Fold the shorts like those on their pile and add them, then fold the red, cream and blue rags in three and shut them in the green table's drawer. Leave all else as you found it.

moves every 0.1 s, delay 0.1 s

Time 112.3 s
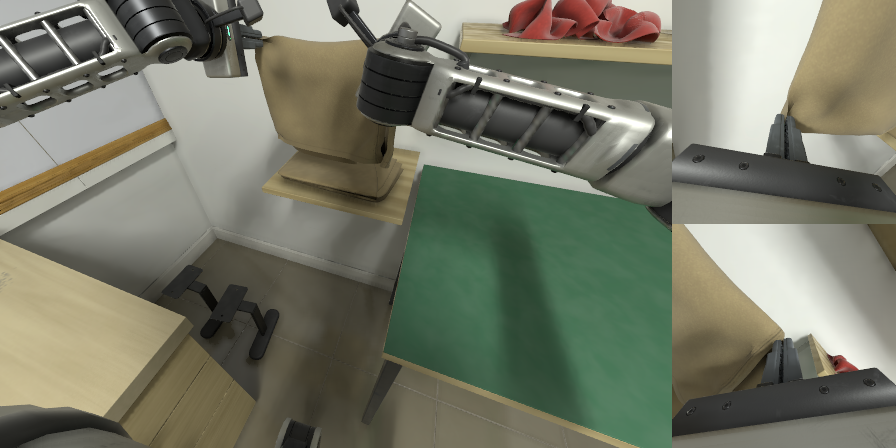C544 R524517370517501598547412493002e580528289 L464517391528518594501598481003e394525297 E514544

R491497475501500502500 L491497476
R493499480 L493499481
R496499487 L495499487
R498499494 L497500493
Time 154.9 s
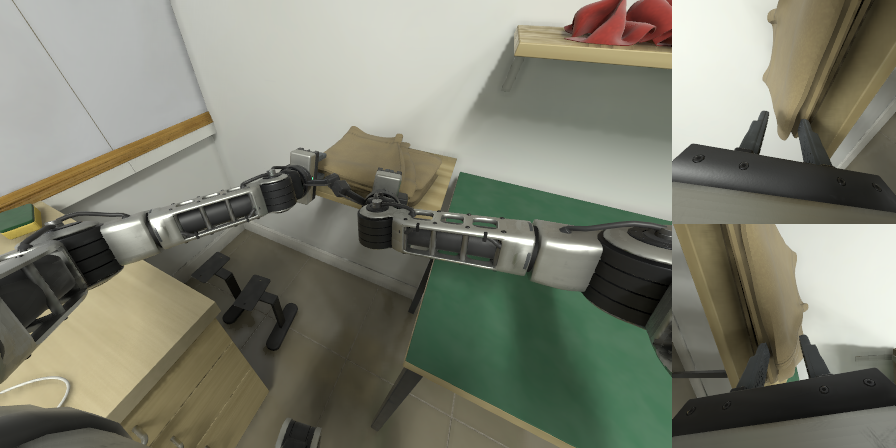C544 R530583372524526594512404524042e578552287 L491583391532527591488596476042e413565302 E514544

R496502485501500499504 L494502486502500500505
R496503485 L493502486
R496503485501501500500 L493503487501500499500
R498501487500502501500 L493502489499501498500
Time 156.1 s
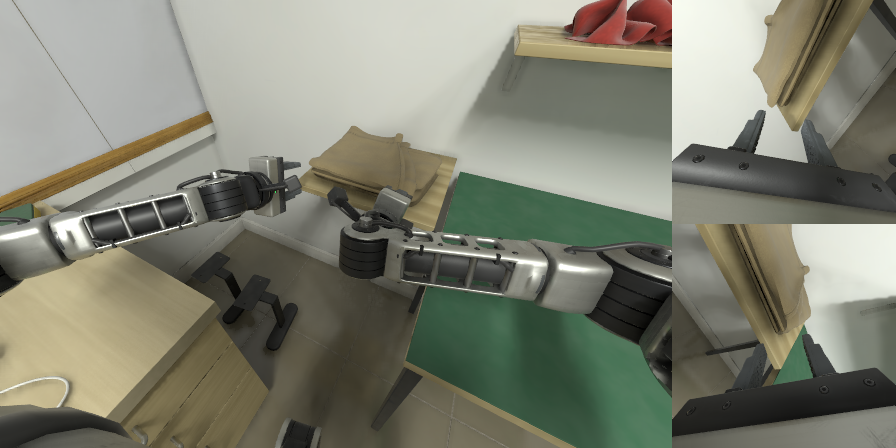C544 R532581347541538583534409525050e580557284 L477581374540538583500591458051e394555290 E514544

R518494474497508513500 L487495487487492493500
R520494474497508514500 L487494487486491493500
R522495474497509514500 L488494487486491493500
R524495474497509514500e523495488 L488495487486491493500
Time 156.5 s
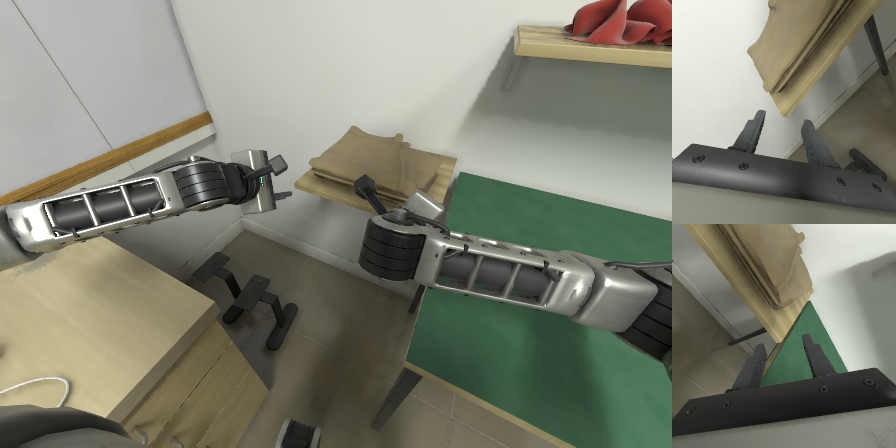C544 R540578336541550576554419524050e587560280 L472578368535550579515580442051e390550288 E514544

R524494474497508513500e529482490 L489495487486491493500
R527493474497508513500e532480487 L490494488487491493500
R529495474496508514500e532488480 L492494488487492494500
R531495474496508514500e534486475 L492494489486491494500
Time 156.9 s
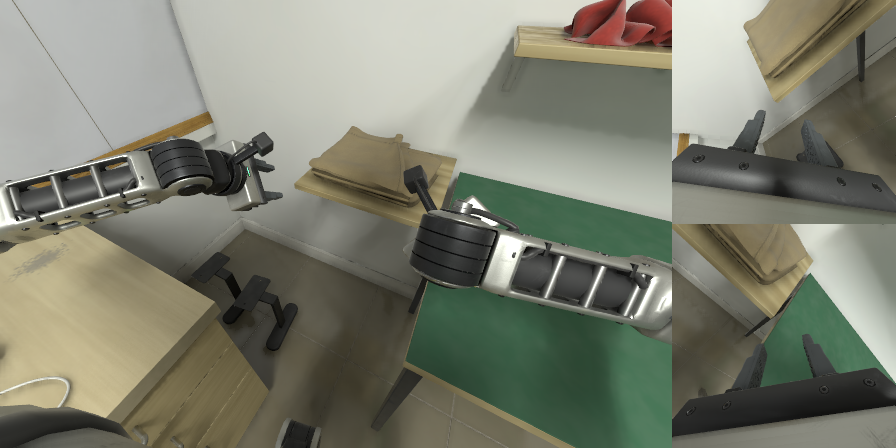C544 R550576325539562569571433520050e598556274 L467576362531562572532565431051e387547286 E514544

R532494475497508514500e535479471 L493494490486491493500
R533494477497508513500e536478466 L494495491487492493500
R531495479497507512500e530485463 L495495493489492494500
R524497484498505509500 L497496495491494496500
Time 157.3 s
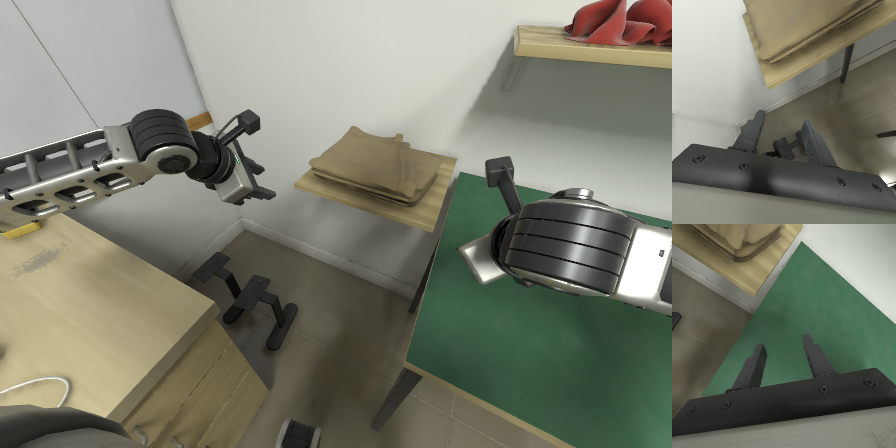C544 R564574315533572561585450513050e614548262 L464574358530572562546546424051e387544286 E514544

R517498490498504506500 L499497497494496497500
R509499496
hold
R500500500
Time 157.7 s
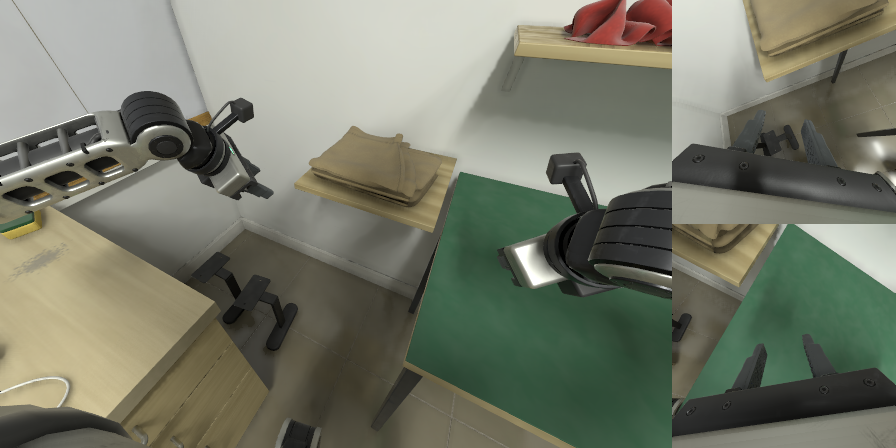C544 R571573310529577557591459509050e621546252 L463572356529576557554537424051e387543287 E514544

hold
B499500500
B491500500
B476500500
L499499498500500500500 B460500500
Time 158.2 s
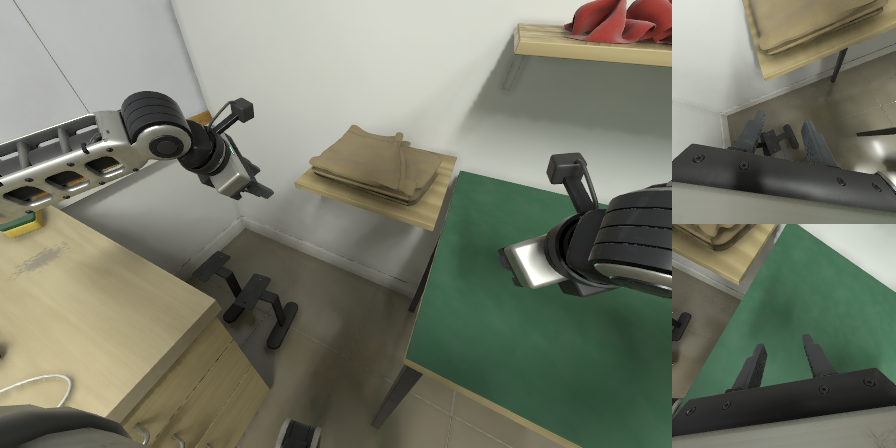C544 R571573310529577557591459510050e621546252 L463573356529577557553537424051e387543287 E514544

B450500500
B447500500
B452500500
B463500500
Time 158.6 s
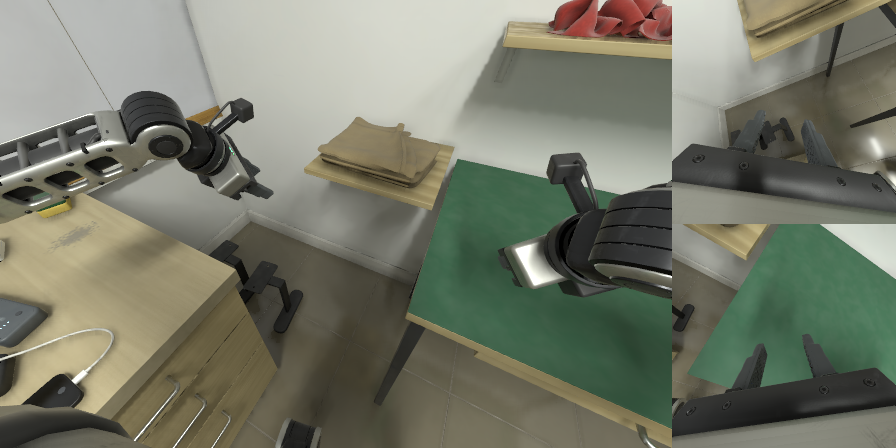C544 R571572310529577557590458509050e621546254 L463572356529577557553537424051e387543290 E514544

B479500500
B494500499
B501500495
B502500489
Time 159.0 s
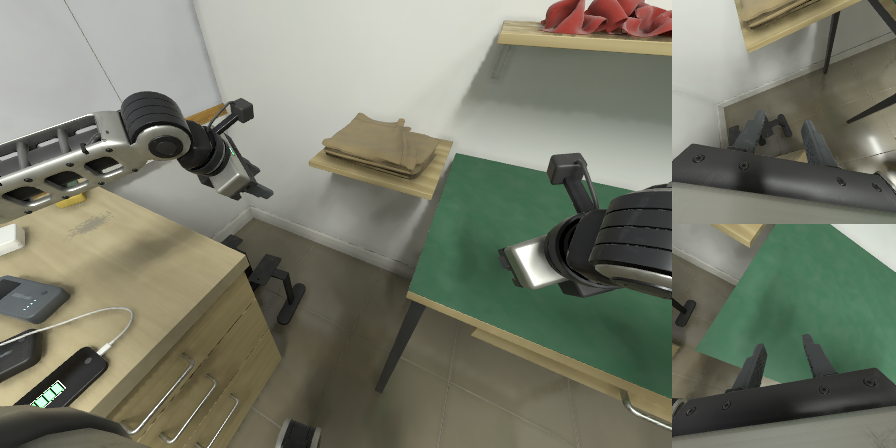C544 R571572310529577557590458509050e621546252 L463572356529576557553537424051e387543286 E514544

B501500482
B500500475
R501500500 L501500501 B499500469
B499500463
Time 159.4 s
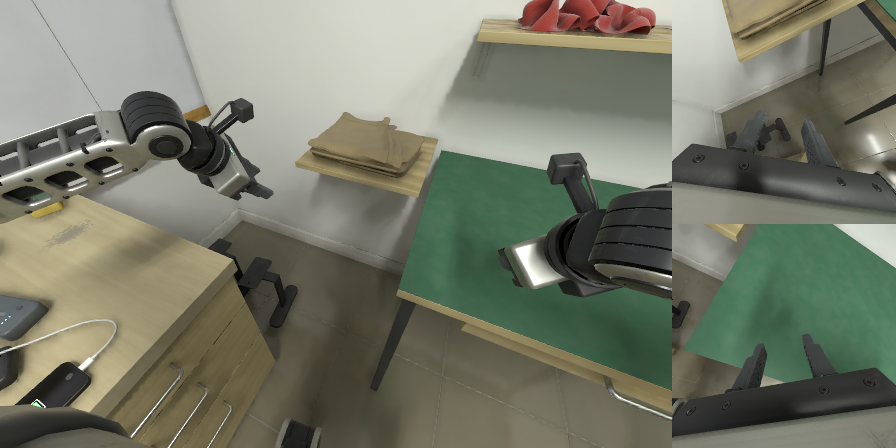C544 R571573310529577557590458510050e620546253 L463573356529577557553537424051e386543285 E514544

L501500500 B500500457
L501500500 B500500452
B500500447
R500500499 B500500442
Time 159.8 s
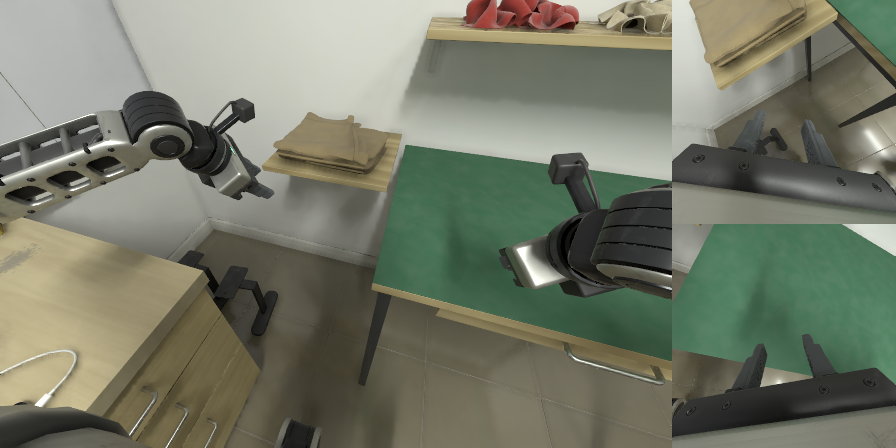C544 R572572310529577557590459510050e620546254 L463573356529577557553537424051e386543285 E514544

B500500437
B500500433
L501500500 B500500429
B500500425
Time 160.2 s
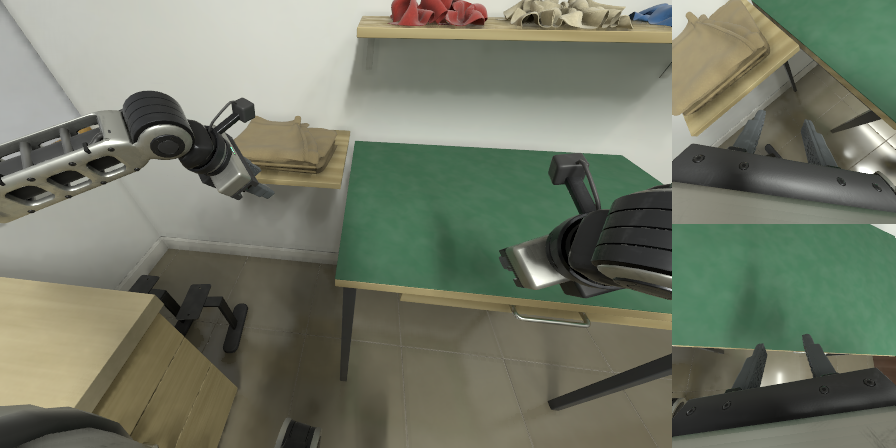C544 R572572310529577557590459509050e620546254 L463572356529577557553537424051e385543284 E514544

B500500422
B500500420
B500500418
R501500500 B500500415
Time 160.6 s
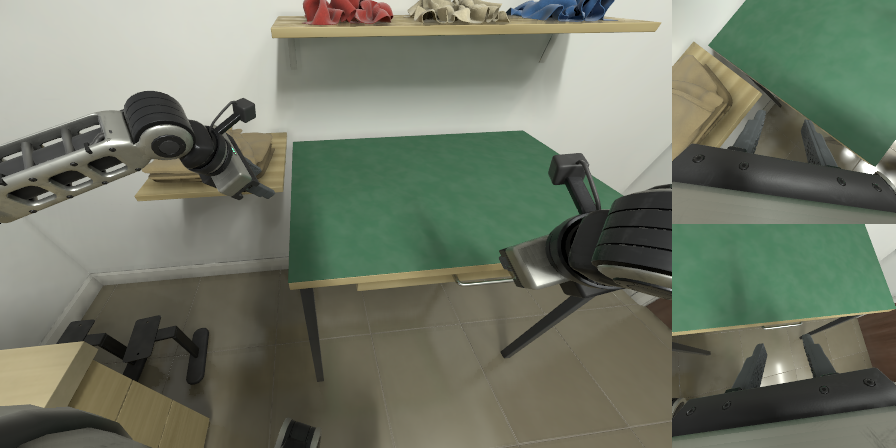C544 R572572310529577557590459510050e620546255 L464573356529577557553537424051e385543284 E514544

B500500414
B500500413
B500500413
B500500413
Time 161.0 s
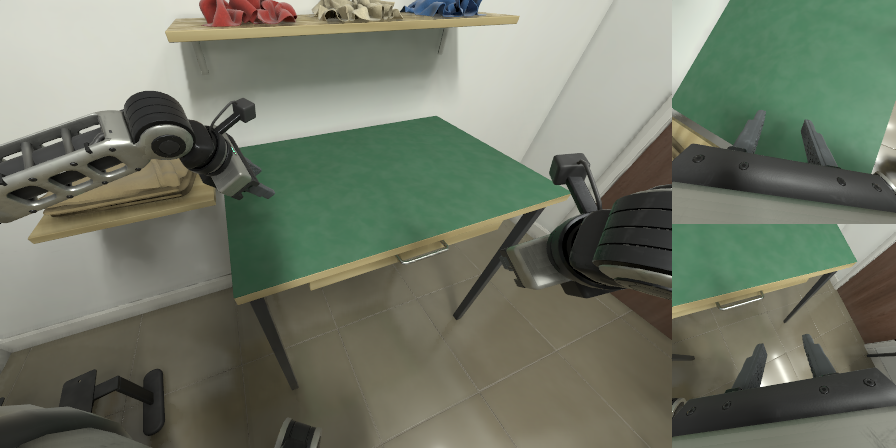C544 R572572310529577557590459510050e620546255 L464573356529577557553537424051e385543284 E514544

B500500413
B500500414
B500500416
B500500418
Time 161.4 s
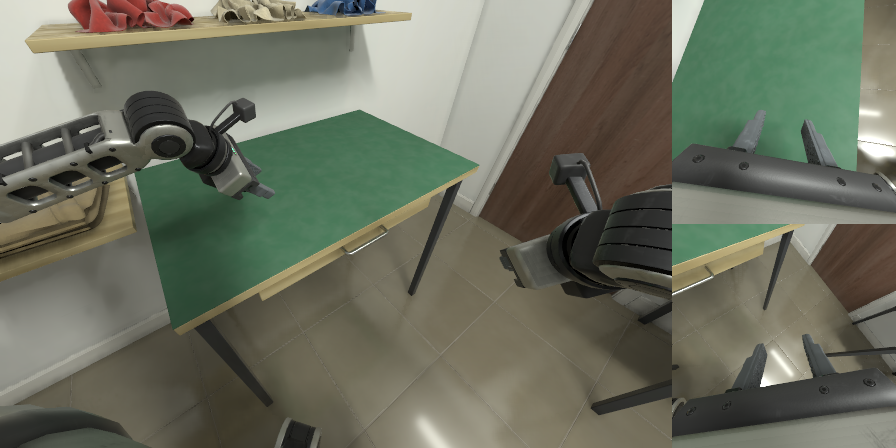C544 R572572310529577557591459510050e620546255 L464573356529577557553537424051e385543284 E514544

B500500420
B500500423
B500500426
B500500430
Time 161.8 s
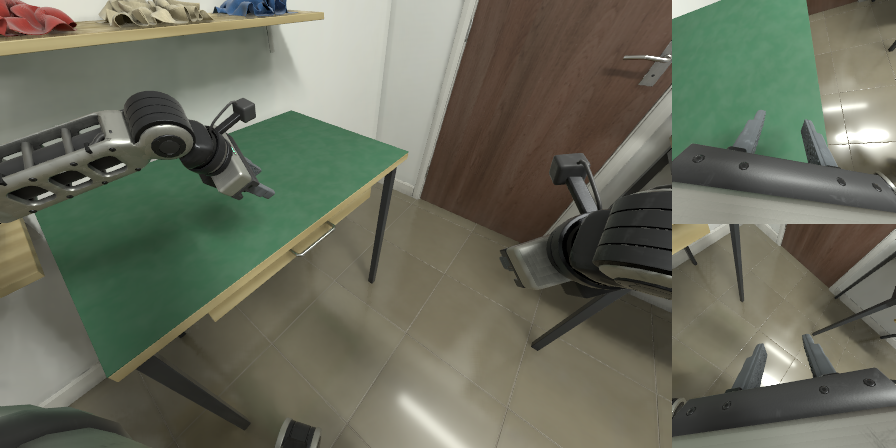C544 R572572310529577557591459510050e620546254 L464573356529577557553537424051e385543284 E514544

R499500500 B500500434
B500500438
B500500443
L499500500 B500500448
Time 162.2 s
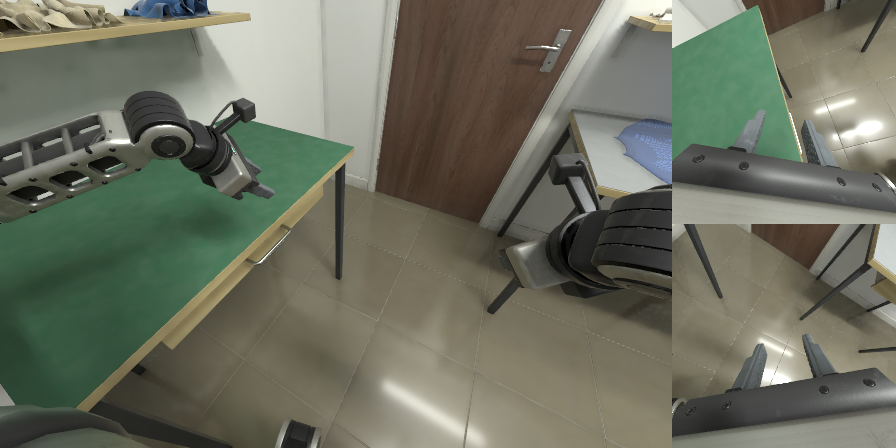C544 R572572310529577557591459510050e620546254 L464573356529577557553537424051e386543285 E514544

B500500453
B500500459
B500500465
B500500471
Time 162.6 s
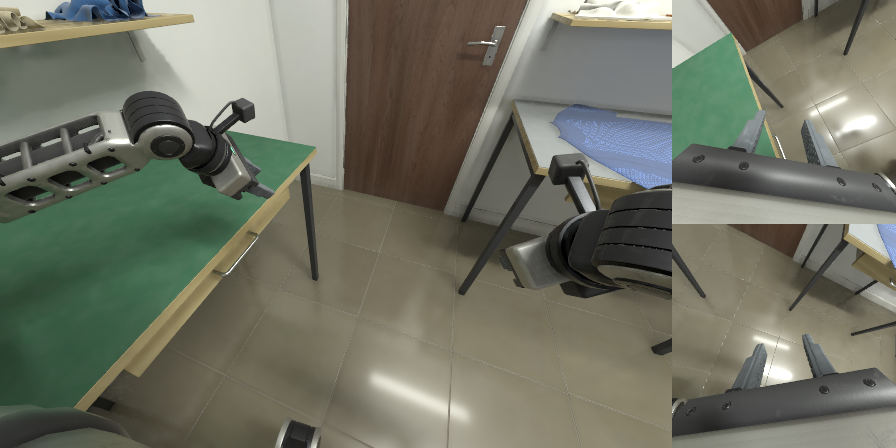C544 R572572310529577557591459510050e620546253 L463573356529577557553537424051e386543286 E514544

B500500477
L499500500 B500500483
R499500501 B500500489
B501500495
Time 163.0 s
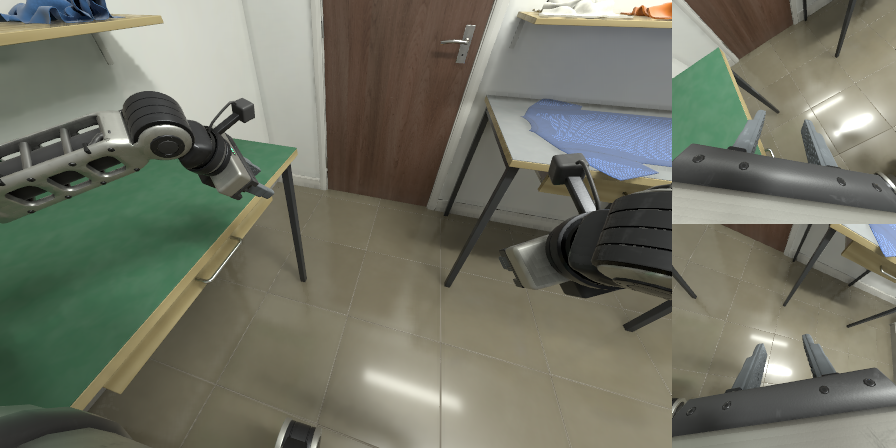C544 R572572310529577557590459510050e621546252 L463573356529577557553537424051e387543287 E514544

B506500499
B517500501
B530500501
L500501501 B541500500
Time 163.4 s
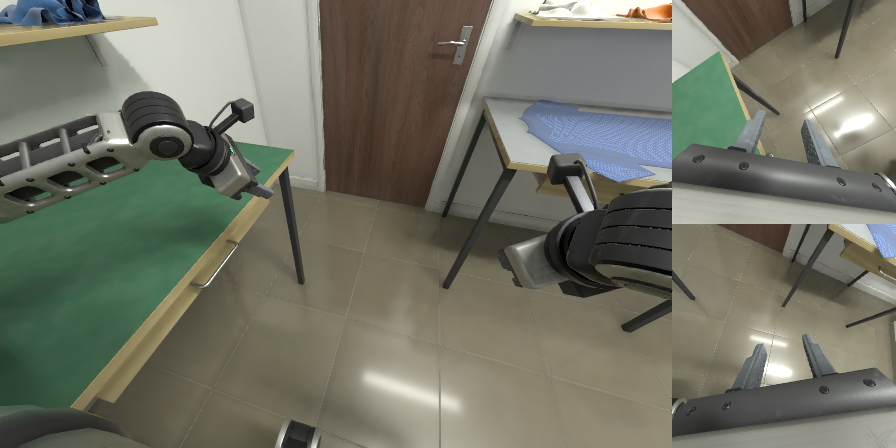C544 R572572310529576557590458509050e620546250 L463572356529576558553537424051e387543286 E514544

B550500500
B558500500
B564500500
B566500500
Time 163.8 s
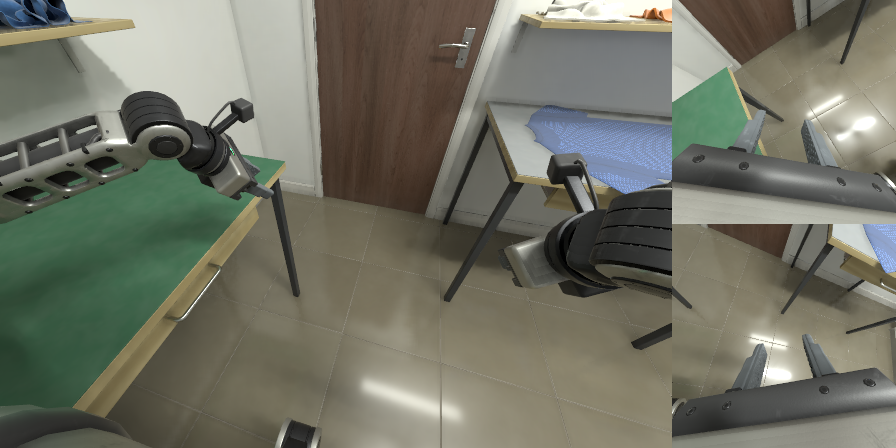C544 R571572310529577557590458509050e620546248 L463572356529576557553537424051e386543284 E514544

B566500500
B564500500
B560500500
B553500500
